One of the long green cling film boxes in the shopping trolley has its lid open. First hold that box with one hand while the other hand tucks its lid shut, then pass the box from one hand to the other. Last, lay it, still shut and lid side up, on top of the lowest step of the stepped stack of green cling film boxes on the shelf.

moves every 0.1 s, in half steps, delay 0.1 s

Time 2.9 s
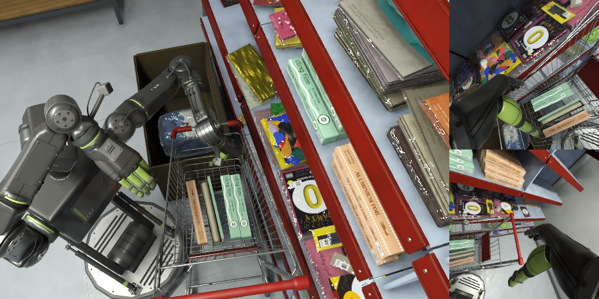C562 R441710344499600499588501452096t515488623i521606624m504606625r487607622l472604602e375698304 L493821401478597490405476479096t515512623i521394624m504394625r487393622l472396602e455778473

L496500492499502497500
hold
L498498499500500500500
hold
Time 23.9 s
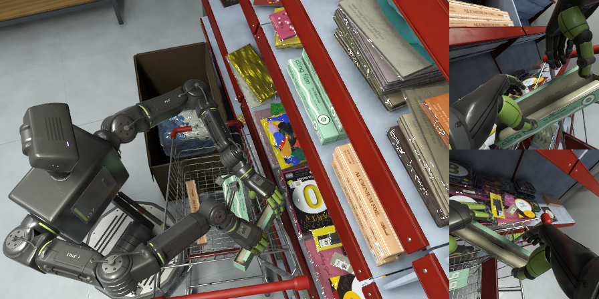C562 R513811333506599508590499457070t515504625i521589625m504589625r488590622l473592608e426753293 L527821356524580445424550541076t515499624i521408626m504407625r487407622l473407608e463796461

R504524506499502497500e512538507 L498498499
R509544512e517558512
R512558515499502497500e518570519
R510562514499502497500e516572521
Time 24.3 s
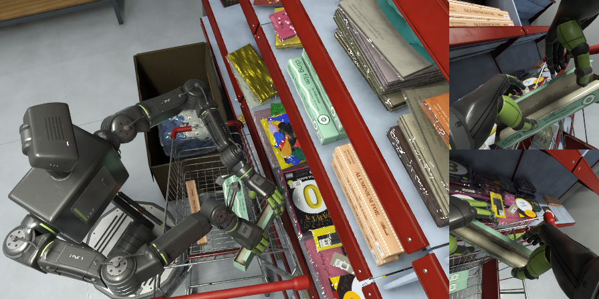C562 R515816334507599508590498457070t515504625i521589625m504589625r488590622l473592608e428760294 L527821356524580445424550540076t515499624i521408626m504407625r487407622l473407608e463796461

R507558509e511572517 L496496499498502499500
R505550504498502499500e505560517
R502542501e505550517
R501528498e499534508
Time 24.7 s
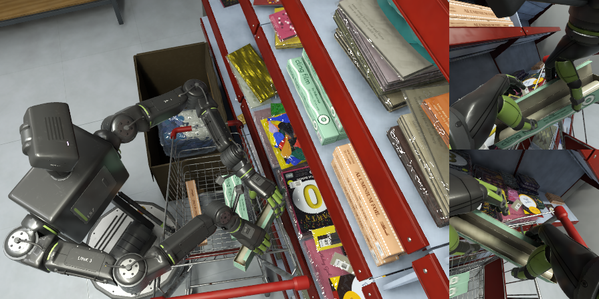C562 R517829337507600507589497456070t515504625i521589625m504589625r488590622l473592608e430774297 L527821356523580444424551541076t515499624i521408626m504407625r487407622l473407608e463796461

R499516497 L498496499
hold
R496502499
hold
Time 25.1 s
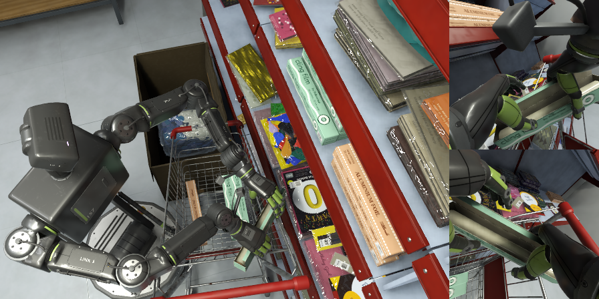C562 R518833337507600506589496455070t515504625i521589625m504589625r488590622l473592608e430778298 L527821356523580444424551541076t515499624i521408626m504407625r487407622l473407608e463796461

hold
hold
Rt500504500i500495500m500495500r500495500l500494501
Rl500493501
Ri500495500m500495500r500495500l500494501
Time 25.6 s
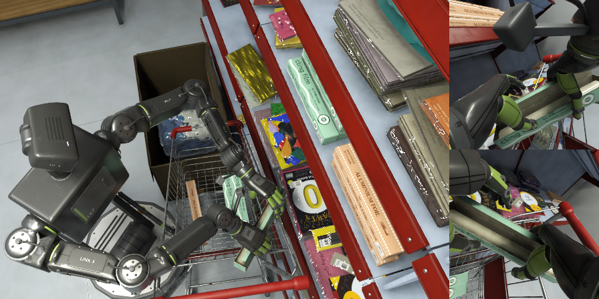C562 R518834337507600506589496455066t515506625i521587625m504587625r488587622l473588609e430778298 L527821356523580444424551541076t515499624i521408626m504407625r487407622l473407608e463796461

Rt500504500i500495500m500495500r500495500l500495500
Ri500495500m500495500r500495500l500496500
Rt500503500i500495500m500495500r500495500l500496500
Rt500504500i500495500m500495500r500495500l500496500
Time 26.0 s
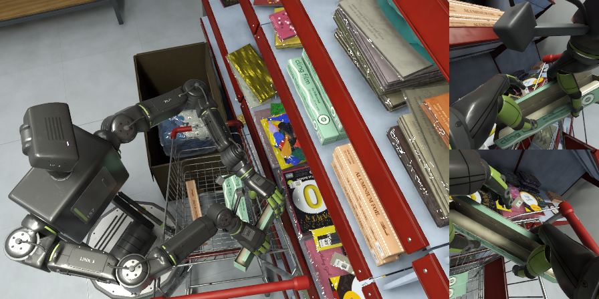C562 R518834337507600506589496455055t515510625i521581625m504581625r488581622l473581609e430778298 L527821356523580444424551541076t515499624i521408626m504407625r487407622l473407608e463796461

Rt500504500i500495500m500495500r500495500l500496500
Rt500504500i500495500m500495500r500495500l500496500
Rt500504500i500495500m500495500r500495500l500496500
Rt500505500i500495500m500495500r500495500l500496500
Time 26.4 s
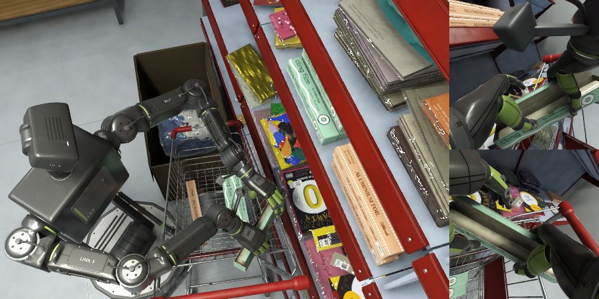C562 R518834337507600506589496455045t515515625i521575626m504575625r488575622l473577609e430778298 L527821356523580444424551541076t515499624i521408626m504407625r487407622l473407608e463796461

Rt500505500i500500499m500495500r500495500l500496500
Rt500502500i500499500m500499500r500494500l500494500
Rt501516497i500492498m500496498r500498499
Rt502531492i500484497m500492497r500496499
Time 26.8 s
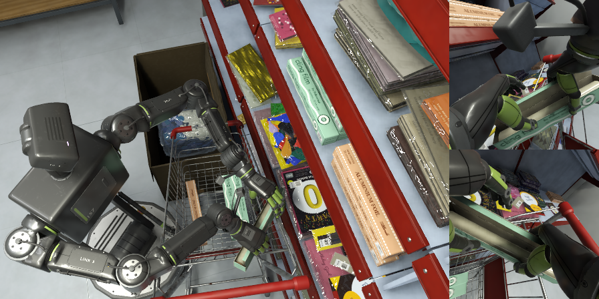C562 R518834337507600506589496455042t515516625i521573625m504572626r488571622l473572609e430778298 L527821356523580444424551541076t515499624i521408626m504407625r487407622l473407608e463796461

Rt504541486i499480494m500490496r500494498l500498500
Rr500495499
Rt503540486i499478494m500488497l500497500
Rr501495499
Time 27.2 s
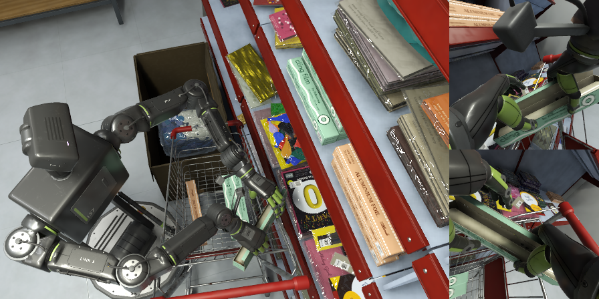C562 R518834337507600506589496456038t516519624i520572625m504571625r487571622l472569609e430778298 L527821356523580444424551541076t515499624i521408626m504407625r487407622l473407608e463796461

Rt502539486l501497499
Rm501488496r501494499
L497498501
L495504507502504501500
Rt501540485l500498500 L492510516503506503500
L485510524502508505500
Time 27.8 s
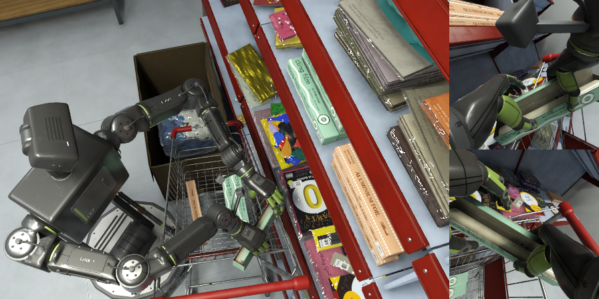C562 R518834337508600506590496456038t517518625i520571625m504571625r488570622l473568609e430778297 L527822357522580444425550543076t515499624i521408626m504407625r487407622l473407608e463795462

L475510527502508505500
L468512524
L463516519
Rt500540486l501498500 L467520514
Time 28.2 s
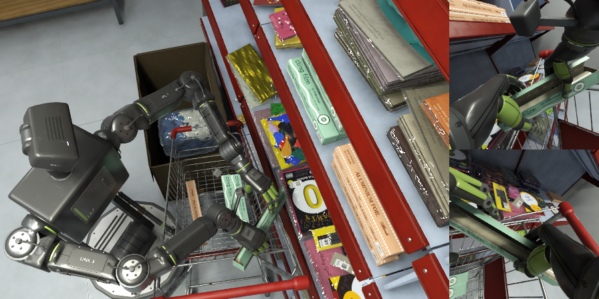C562 R518834337508600506589496456037t517519624i520571625m504571625r488570622l472568609e430778297 L522825363517581445425547546076t515499624i521408626m504407625r487407622l473407608e460791467

L474524508
L484526503
L491526497
L495522496
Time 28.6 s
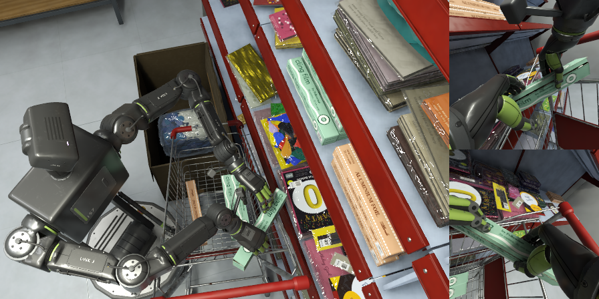C562 R518834337508600506589496455038t516519625i520571625m504571625r488570622l473568609e430778297 L518830364517581445425547546076t515499624i521408626m504407625r487407622l473407608e457792469

L497516497m500501500
hold
Rt499540485 L496506499
R498498499
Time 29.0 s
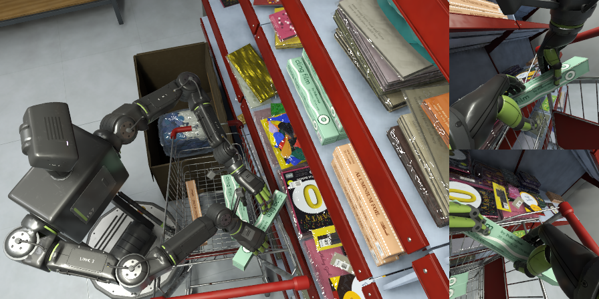C562 R518834337508600506589496455038t516519625i520571625m504571625r488570622l473568609e430779297 L517833364518581444425548546077t515499624i521408626m504407625r488407622l473407608e456795469

hold
L498502499m500502501
L498490499
L499476497
L505456493
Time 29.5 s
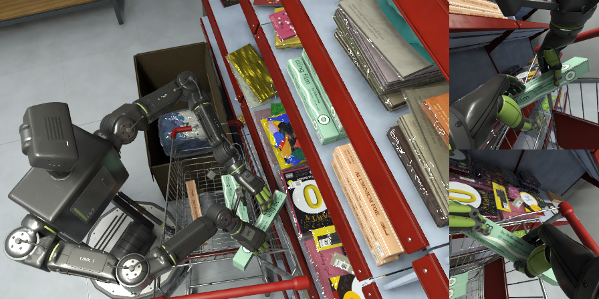C562 R518834337508600506589496455038t516518624i520571625m504571625r488570622l473568609e430779298 L518832364518581444425547546076t515499624i521408626m504408626r488407622l473407608e456794469

R496494501 L512446485
R495480502 L525450471m500499500
R496462505t498540486 L534458459e536496464
R495446507 L530470464e531500467
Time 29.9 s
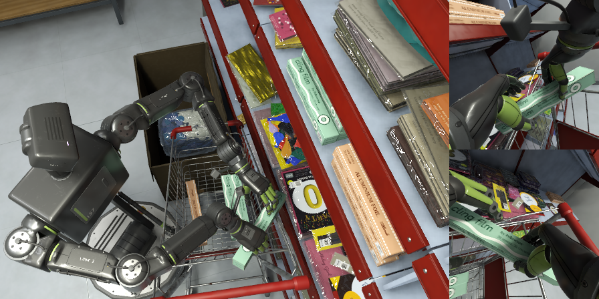C562 R518831337507600506589496455038t516518624i520571625m504571625r488570622l473569609e430778298 L522822359517582445425547546076t515499624i521408626m504408626r488407622l473407608e460791466

R494438511 L519480477
R494444511 L505490491
R495456509
R495476502
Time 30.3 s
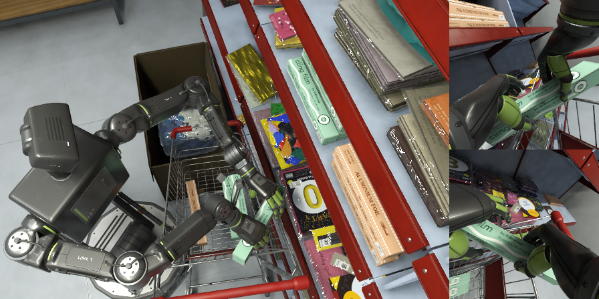C562 R518820339507600506589496455038t515518624i520571625m504571625r488570622l473569609e430772298 L526819355517582445425547546076t515499624i521408626m504408626r488407622l473407608e465791461

hold
L497498497
hold
Lt500495500i500503500m500504500r500504500l500505501
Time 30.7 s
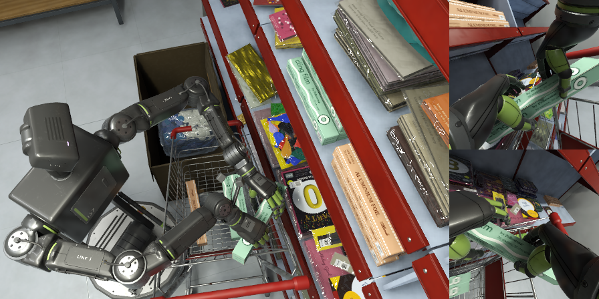C562 R517819339507600506589496455038t515518624i520571625m504571625r488570622l473569609e430770299 L526819355517582445425547546076t515499624i521408626m504408626r488407622l473407608e465792461

hold
L497498501497500501500t500495500i500503500m500505500r500504500l500506501
L498500499t500496500i500503500m500505500r500505500l499501499
L498502499497502503500t500496500i500503500m500505500l499499499
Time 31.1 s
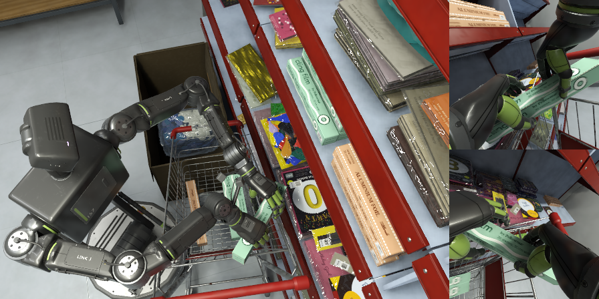C562 R517819339507600506589496455038t515518624i520571625m504571625r488570622l473569609e430770299 L526819355517581444425547546068t515494624i521411626m504412626r488411622l474415610e464792461

L496502499497502503500t500496500i500503500m500505500r500505500l499497498
L497500501495500502500t500496500i500503500m500505500r500505500l499497498
Lt500496500i500504500m500506500r500505500l499496498
L498498499497500501500t500496500i500504500m500506500r500505500l499492498
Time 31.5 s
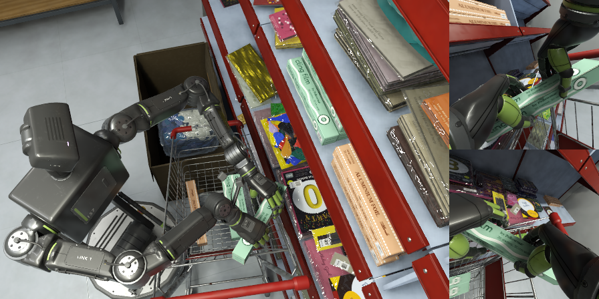C562 R517819339507600506589496455038t515518624i520571625m504571625r488570622l473569609e430770299 L526820355515580442424547545059t515490624i521414626m504418626r488417622l474418611e464792462

Lt500496500i500504500m500506500r500505500
L496498499t500496500i500504500m500506500r500505500
Lt500501500i500505500m500506500r500505500
R496496501 Li500505500m500506500r500505500
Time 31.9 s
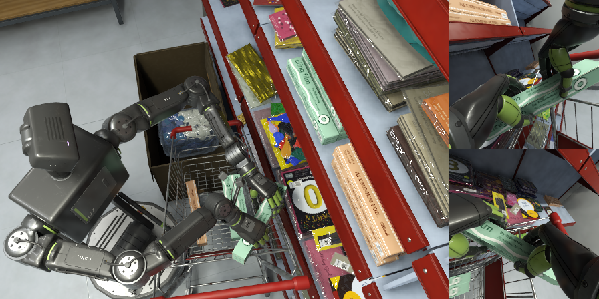C562 R517819339507600506589496455038t515518624i520571625m504571625r488570622l473569609e430770299 L526820355514579441424547545048t515486625i521420626m504426626r488424622l473410609e464792462

Li500505500m500501499r500505500
Li500506500r500506500
Li500506500r500506500
Lt500492499i500504499m500503499r500504500
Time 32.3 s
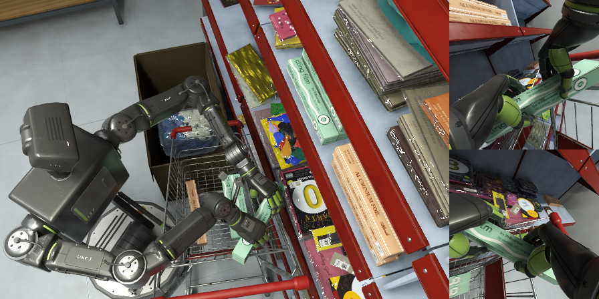C562 R517819339507600506589496455038t515518625i520571625m504571625r488570622l473569609e430770299 L526820355514579441424547545047t515489624i521426626m504428625r488430622l473410609e464792462

Lt501476496i499510497m500507498r500502500l500501500
Lt502462490i499517495m500510497r500504499
Lt503459488i499520494m500511497r500506498l500502501
Rr500494498l499498500 L496496499t503460488i500522494m500512497r500507498l500503501
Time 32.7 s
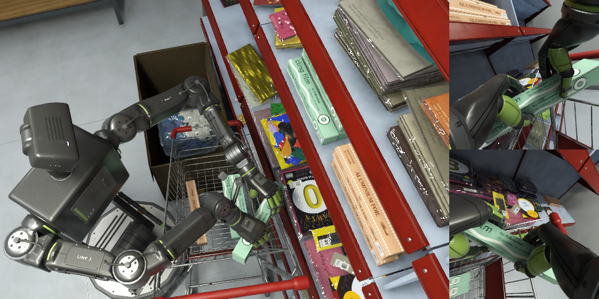C562 R517819339507600506589496455038t514518625i520571625m504571625r488570622l473569609e430770299 L526820355514580441424547545042t516485624i521427625m504429625r487432622l473411609e464792462

hold
Ll500501500
Lr501507498
Rr501495499l500496500
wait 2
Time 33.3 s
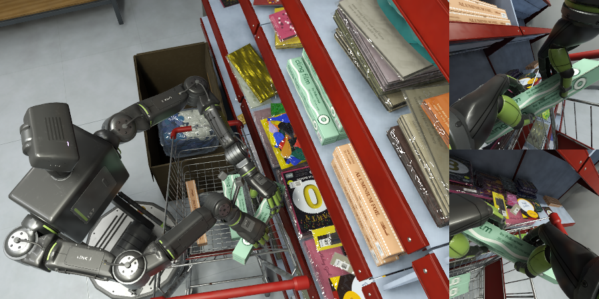C562 R517819339508600506589496455038t514518625i520571625m504571625r487571621l472569610e430770298 L526820355514580441424546545041t516485624i521428625m504431625r488433622l472413610e464792462

Rt499522495i500489497m500494498r500497499l500498500
Rt500501500i500500501m500499500r499500500l500501500
Rt500498500i500502500m500502500r500502500l500503500
Rt500497500i500504500m500504500r500505500l500504500
Rt500492499i500510499m500511500r500511500l500513499 Lt502459487m501511496l500501500
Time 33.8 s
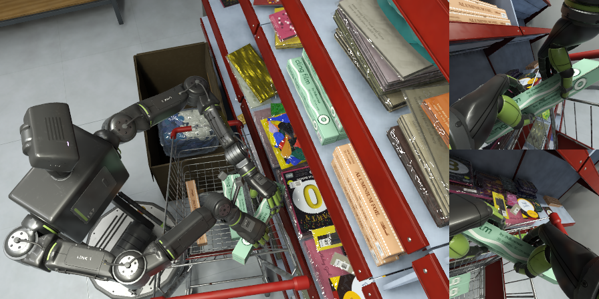C562 R517819339508600506589496455042t514515625i520573626m504573625r487572621l472571610e430770298 L526820355514580441424546545041t516485624i522428625m504431625r488433622l472413610e464792462

Rt501483499i500521499m500520500r500516501l500519499
Rt501488500i500515500m500515500r500515500l501515499
Rt501494500
Rt500501500i501500500l501502499
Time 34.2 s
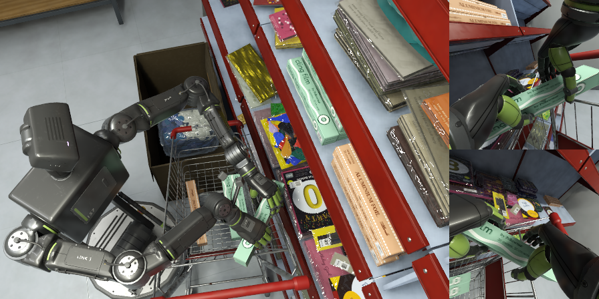C562 R517819339507600506589496455073t514502624i520590625m504590626r487587622l472589609e430770298 L526820355514580441424547545040t515485624i522429625m504431625r488433622l472414610e464792462

Rt500502500l500502500
Rl500501500
hold
Rl499501500
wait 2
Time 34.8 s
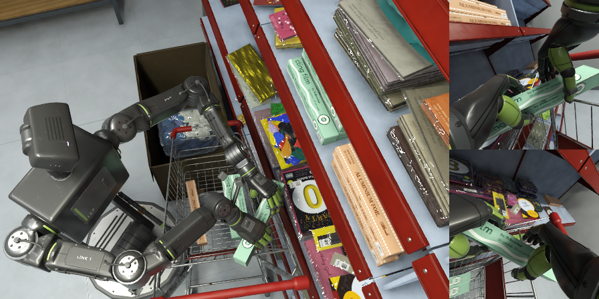C562 R517819339507600506589496455072t515503624i521590625m504591625r487591622l473592608e430770298 L526820355514580441424547545040t515485624i522429625m504431625r488433622l472414610e464792462

R496494499
R494484498
R491470497
R482454491
R471440481 L496496501
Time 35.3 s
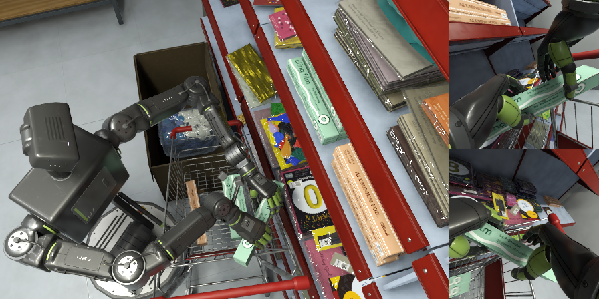C562 R517817339507600506589496455072t515503624i521590625m504591625r487591622l472592608e430769298 L526820355514580441424547545040t515485624i522429625m504431625r488433622l472414610e464792462

R456434469 L493492508
R442436460 L491484520501496498500
R429440451 L486472539503490497500
R422442444 L480460561503484497500
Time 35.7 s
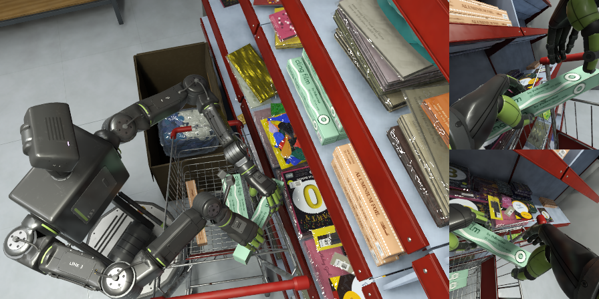C562 R509803333508599506589496455072t515503624i521590625m504591625r487591621l472593608e426761287 L526819357515580441424547544040t515485624i522429625m504431625r488433622l472414610e463791464

R419446441 L476444572502480494500
R417446440 L475432574505476493500
R417446440e447484434 L477422568505474493500
R419446441 L481412563505470491500
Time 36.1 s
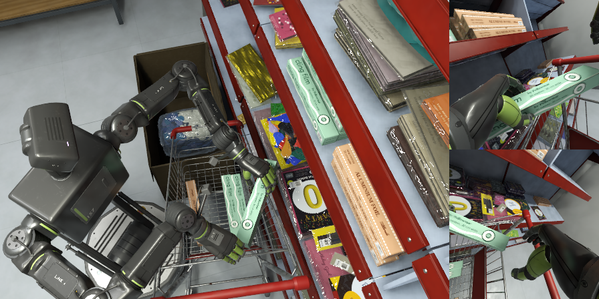C562 R493792321508599506589495455072t515503624i521590625m504591625r487591621l472593608e416755271 L522809372526580447420549534040t515485624i522429625m504431625r488433622l472414610e454781474

R425450443 L483406560505468491500
R435458451 L481404559505468491500
R451470465 L481404559505468491500
R469478480 L481404557507468492500
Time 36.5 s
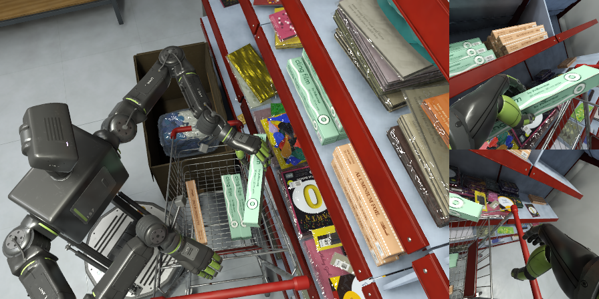C562 R477782309508599506589496455072t515503624i521590625m504591625r487591621l472593608e404752258 L519790386542580458417553517040t515485624i522429625m504431625r488433622l472414610e445770480

R484488490 L485404558506468494500
R493496495 L489408560505470493500
L493410561505472493500
R496498499 L500414566505476493500
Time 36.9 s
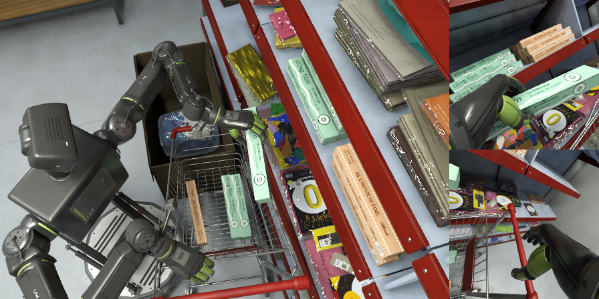C562 R474779307507600506589496455072t515503624i521590625m504591625r487591621l472593608e400751256 L516771399555579473418557501040t515485624i522429625m504431625r488433622l472414610e442767482

L507418569504480495500
L515422571503482497500
L518426568503484497500
L516434561501486496500
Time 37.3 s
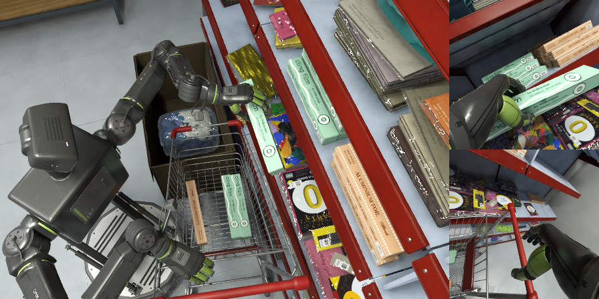C562 R473779307507600506589496455072t515503624i521590625m504591625r487591621l472593608e400751256 L518756412561577483421561491040t515485624i522429625m504431625r488433622l472414610e441767482

L511448546501490496500t504459487i498520495l500501500
L506462532501492496500
L502478518
L498488506
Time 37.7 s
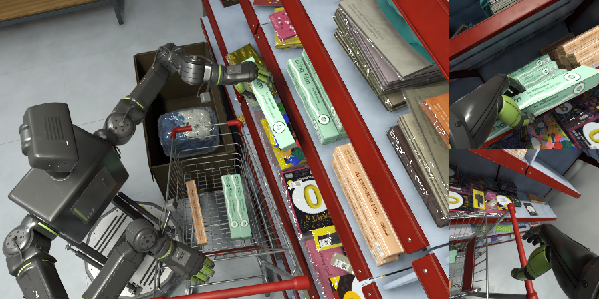C562 R474779307507600506589496455072t515503624i521590625m504591625r487591621l472593608e400751256 L522743425564576491423562485040t515485624i521429625m504431625r488434622l473415610e444769480

hold
hold
hold
L515490501496502501500
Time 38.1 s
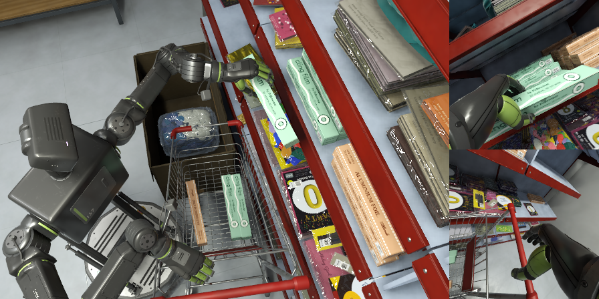C562 R473779307507600506589496455072t515503624i521590625m504591625r487591621l472593608e400751256 L522742426565576491424563484040t516485624i520429625m504431625r488434622l472415610e445769480

L534482506491506501500
L556474510487512502500e532516477
L572470513485514501500e543518471
L573476516487510500500e546520466
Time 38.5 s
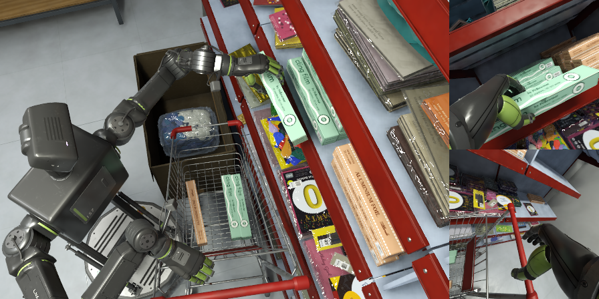C562 R473779307507600506589496455072t515503624i521590625m504591625r487591621l472593608e400751256 L530739427563576484422561484040t516485624i520429625m504431625r488434621l472415610e450772477

L567488516492504499500e541516468
L562496516e533510474
L558500517499500497500e529508472
L547504517e523506478
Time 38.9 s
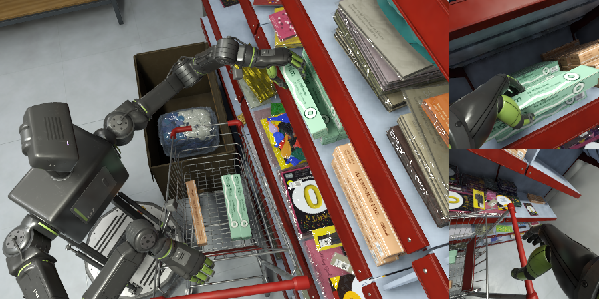C562 R474779307507600506589496455072t515503624i521590625m504591625r487591621l472593608e400751256 L547737431562575476421560484040t516485624i520429625m504431625r488434621l472415610e459775470

L536508513
L523512508
L509514503
L501510503
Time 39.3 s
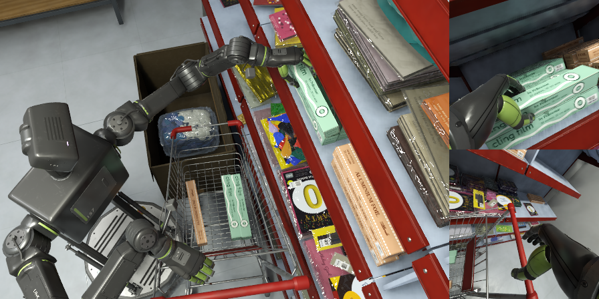C562 R474779307507600506589496455072t515503624i521590625m504591625r487591621l472593608e400751256 L555740433562574475422560484040t516485624i520429625m504431625r488434621l472415610e462776467

L498504499
L498502499
hold
Lt501460487r500505499l500501500
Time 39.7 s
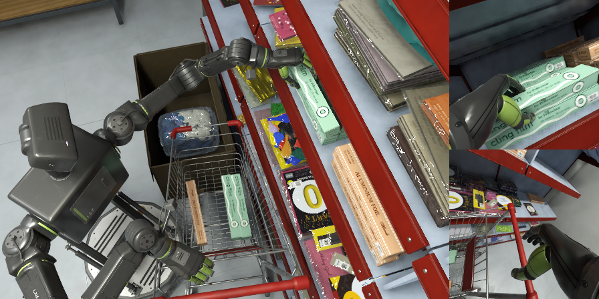C562 R473779307507600506589496455072t515503624i521590625m504591625r487591621l472593608e400751256 L555741434563574475422561484040t516485624i520428626m504431625r488434621l473415610e461777468

hold
Lt500469492i500515496m500508497r500504499
Lt500489499i500505499m500503499r500501500l499500500
Lt500501500i500499500m500499500r500499500l500498500
Lt500503500i500497500m500497500r500497500l500497500
Lt500504500i500495500m500495500r500495500l500495500
Lt500512499i500484499m500482500r501483500l500490497
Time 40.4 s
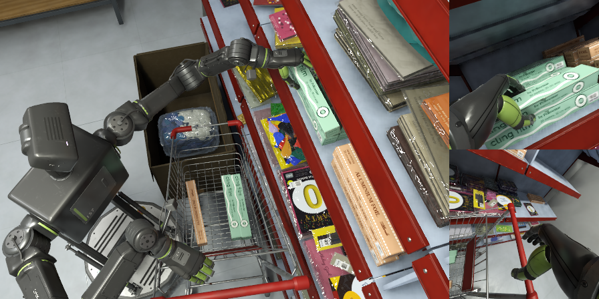C562 R473779307507600506589496455072t515503624i521590625m504591625r487591621l472593608e400751256 L555741434562574475422560484046t516488624i520425626m504429625r487432622l472412609e461777468

Lt499510499i500485499m500484500l500490496
L496496499t499504500m500489500r500485500l500495498
Lt499498500i500499500m500495500r500490499l500501500
Ll500505502
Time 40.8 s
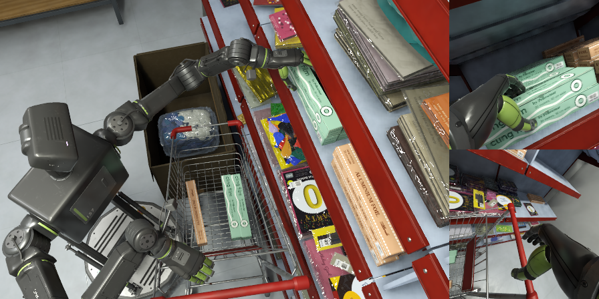C562 R473779307507600506589496455072t515503624i521590625m504591625r487591621l472593608e400751256 L555741434562574475422560484070t515497624i520410625m504413625r488417622l473403606e461777468

Lt500498500m501500500r499492499l500506502
Lm500501500
Li501501500r499494500
hold
